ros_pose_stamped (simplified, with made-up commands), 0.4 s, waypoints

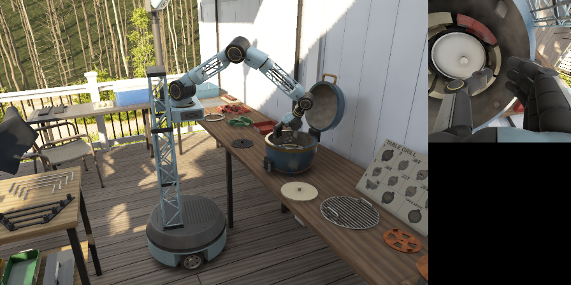R 603 -369 189, -31 37 -88, -55 68 48, 28, tips 0 -27 176, 30 25 178, 0 25 178, -30 25 178. Base. Camera -114 -1984 894, 17 91 -38, 98 -20 -5
pose: {position: {x: 0.6027, y: -0.3692, z: 0.1895}, orientation: {x: 0.324, y: -0.913, z: -0.231, w: 0.085}}
gripper: {position: 0.0282}
thumb: {thumb_x: 0.0000, thumb_y: -0.0270, thumb_z: 0.1758}
index: {index_x: 0.0303, index_y: 0.0246, index_z: 0.1777}
middle: {middle_x: 0.0000, middle_y: 0.0245, middle_z: 0.1780}
ring: {ring_x: -0.0303, ring_y: 0.0249, ring_z: 0.1777}
base: {forward: 0.0000, left: 0.0000, turn_left: 0.000}

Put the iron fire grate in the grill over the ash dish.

pose: {position: {x: 0.5964, y: -0.3366, z: 0.2517}, orientation: {x: 0.324, y: -0.941, z: -0.100, w: 0.005}}
gripper: {position: 0.0401}
thumb: {thumb_x: 0.0000, thumb_y: -0.0330, thumb_z: 0.1758}
index: {index_x: 0.0303, index_y: 0.0306, index_z: 0.1777}
middle: {middle_x: 0.0000, middle_y: 0.0305, middle_z: 0.1780}
ring: {ring_x: -0.0303, ring_y: 0.0309, ring_z: 0.1777}
base: {forward: 0.0002, left: 0.0000, turn_left: 0.000}
